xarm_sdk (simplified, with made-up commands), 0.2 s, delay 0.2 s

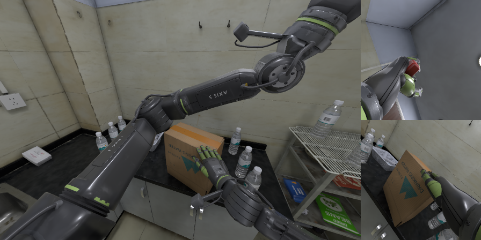R 443 115 1037, 37 29 -88, 70 55 47, 30, tips 55 104 74, 27 144 97, 4 154 101, -18 145 97, -40 124 85. L 375 -71 1644, -58 -23 78, -79 39 -48, 9, tips -3 -23 121, 22 -57 73, 12 -38 64, -8 -35 63, -20 -33 61. Base. Head 29 28. Camera 103 43 1465, 77 42 -47, 48 -88 0
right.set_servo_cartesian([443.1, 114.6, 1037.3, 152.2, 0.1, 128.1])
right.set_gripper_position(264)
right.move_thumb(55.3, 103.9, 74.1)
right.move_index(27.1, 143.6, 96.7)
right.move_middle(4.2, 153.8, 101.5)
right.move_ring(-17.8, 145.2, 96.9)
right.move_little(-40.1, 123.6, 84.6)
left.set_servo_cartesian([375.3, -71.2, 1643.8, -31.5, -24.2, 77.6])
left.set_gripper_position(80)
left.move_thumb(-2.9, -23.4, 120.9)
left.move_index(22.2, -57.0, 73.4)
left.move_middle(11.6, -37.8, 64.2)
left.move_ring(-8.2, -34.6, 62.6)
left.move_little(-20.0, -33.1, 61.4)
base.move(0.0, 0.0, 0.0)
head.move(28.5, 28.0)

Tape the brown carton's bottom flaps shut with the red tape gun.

right.set_servo_cartesian([442.1, 113.3, 1041.7, 154.7, -0.4, 127.6])
right.set_gripper_position(117)
right.move_thumb(55.2, 104.0, 74.0)
right.move_index(27.0, 143.3, 97.1)
right.move_middle(3.5, 140.4, 113.9)
right.move_ring(-17.8, 139.2, 103.9)
right.move_little(-40.1, 122.6, 85.6)
left.set_servo_cartesian([421.8, -60.3, 1629.9, -14.8, -13.8, 57.9])
left.set_gripper_position(72)
left.move_thumb(-3.7, -25.0, 121.2)
left.move_index(22.3, -57.6, 71.7)
left.move_middle(12.2, -39.6, 57.7)
left.move_ring(-8.5, -35.5, 57.3)
left.move_little(-19.6, -33.7, 58.3)
head.move(28.4, 28.0)
